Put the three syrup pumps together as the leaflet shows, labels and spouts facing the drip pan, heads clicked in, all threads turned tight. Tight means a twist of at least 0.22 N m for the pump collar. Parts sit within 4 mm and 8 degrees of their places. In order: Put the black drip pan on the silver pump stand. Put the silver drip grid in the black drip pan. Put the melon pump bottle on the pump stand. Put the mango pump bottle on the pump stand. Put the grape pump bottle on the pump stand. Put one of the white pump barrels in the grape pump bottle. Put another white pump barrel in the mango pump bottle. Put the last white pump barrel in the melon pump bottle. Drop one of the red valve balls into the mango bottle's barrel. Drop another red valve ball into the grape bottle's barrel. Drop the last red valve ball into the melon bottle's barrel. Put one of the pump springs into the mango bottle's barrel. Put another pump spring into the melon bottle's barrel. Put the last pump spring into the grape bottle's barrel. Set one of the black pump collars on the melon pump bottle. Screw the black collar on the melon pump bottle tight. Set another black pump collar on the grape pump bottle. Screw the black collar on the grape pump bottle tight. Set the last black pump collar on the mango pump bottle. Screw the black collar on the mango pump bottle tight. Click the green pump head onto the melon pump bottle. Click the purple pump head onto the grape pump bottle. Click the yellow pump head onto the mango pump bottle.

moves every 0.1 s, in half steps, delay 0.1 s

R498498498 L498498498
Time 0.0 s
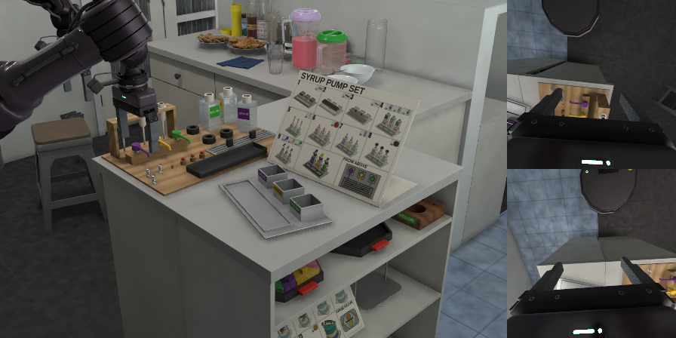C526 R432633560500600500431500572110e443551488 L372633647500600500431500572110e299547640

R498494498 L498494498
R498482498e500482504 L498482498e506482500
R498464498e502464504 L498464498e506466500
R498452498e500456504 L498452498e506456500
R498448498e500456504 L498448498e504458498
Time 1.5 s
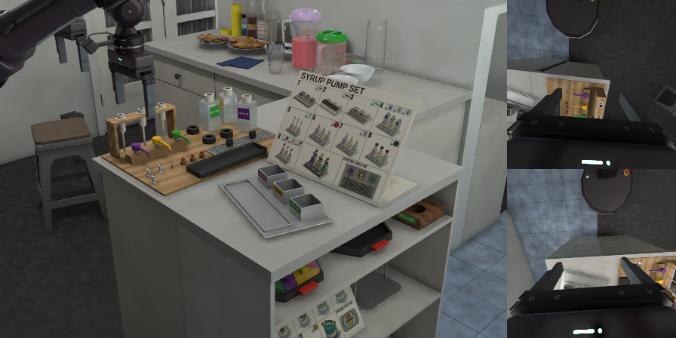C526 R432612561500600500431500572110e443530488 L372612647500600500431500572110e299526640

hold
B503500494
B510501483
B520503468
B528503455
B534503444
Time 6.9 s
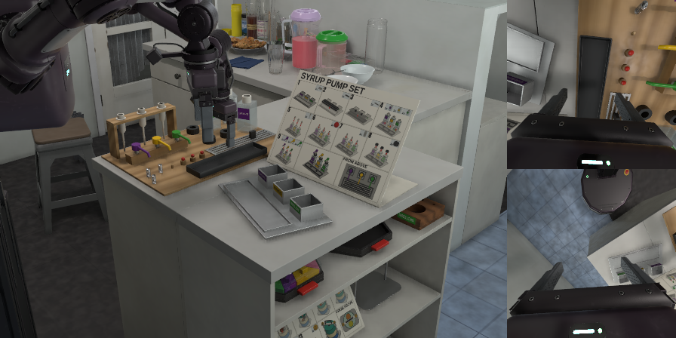C526 R473612529500600500478500598110e445531461 L469676663500600500432500573090e406569677

L496542500
L496556500
L496556500
L498546498
L498528498
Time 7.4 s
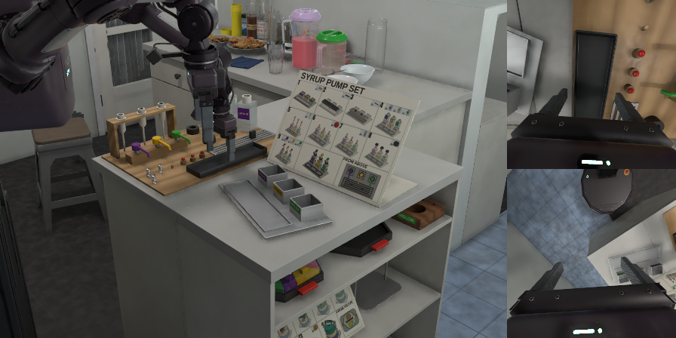C526 R473612529500600500478500598110e445531461 L469689664500600500432500573090e409576674

L498512498
hold
L498500498
hold
hold
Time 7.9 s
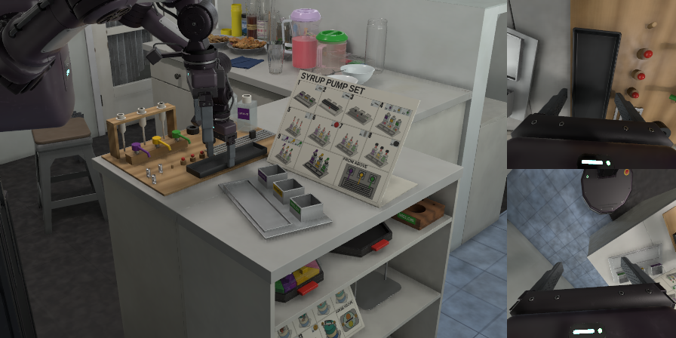C526 R473612529500600500478500598110e445531461 L469691663500600500432500573090e410577674

hold
L498498500500500500460
L498498500500500500460
L498498500500500500460
hold
L498498498500500498460
L498498498500500498460
L498498498502500500490
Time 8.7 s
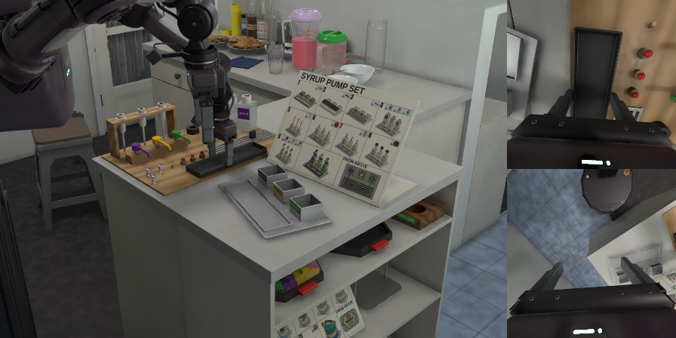C526 R473612529500600500478500598110e445531461 L469691664500600500432500573070e409577674

L498498498502500500490
L500494500500500498490e508494496
L500484500
L498468498
L496450498500502500500
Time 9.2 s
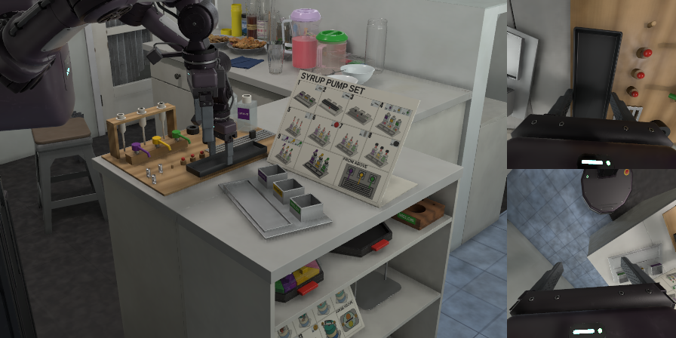C526 R473612529500600500478500598110e445530461 L469689664501600500432500573070e409574674

L500430494500504500500
L502414488500508502500
L508410476502520502500
L519414458502536500500e516456490
L527436437500556500500e534462477
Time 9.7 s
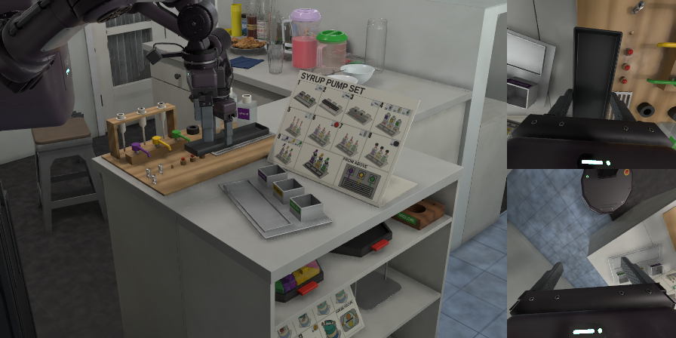C526 R472612529500600500478500598110e445530461 L471669660500600500441500581070e407564676

L536464417500572500500e553474463
L542494403500584500500
L548514395500592500500
L548528393500596500500
L550530391500596498500e578506414
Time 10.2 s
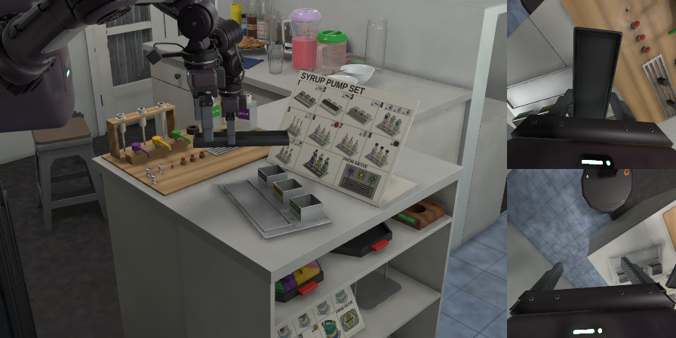C526 R473612529500600500478500598110e445531461 L482665636500600500514500599070e424562662

L546532393500594498500e572508405
L546532397500592498500e564512399
L540536411500580500500e552528405
L529536431500562498500e534538427
L519530454500542498500e521538448
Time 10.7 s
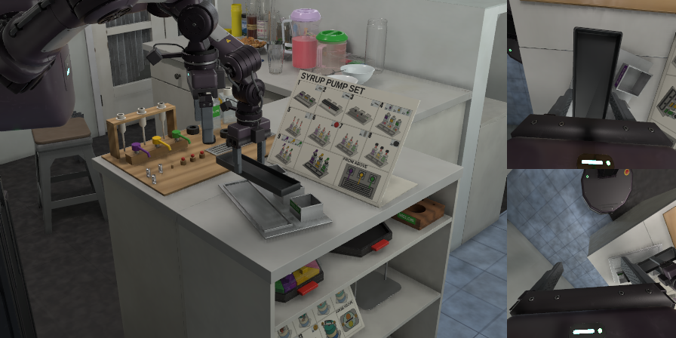C526 R473612528500600500478500598110e445530461 L494675608499600500582501557070e439567638

L508522478500522498500e513524466
L500514494
L498504502498502498500
hold
L496498500500500500500
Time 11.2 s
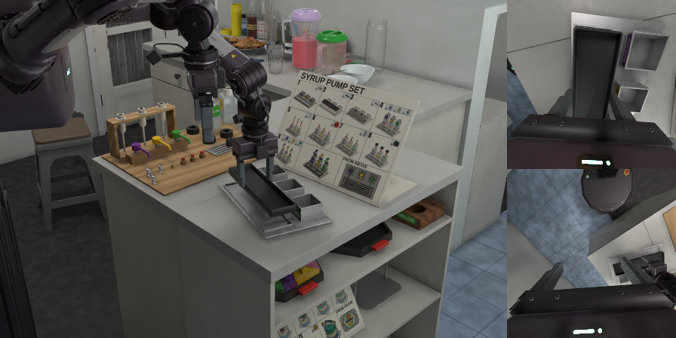C526 R473612529500600500478500598110e445530461 L497680604500600500590500543070e440570634

hold
hold
hold
hold
L496498504
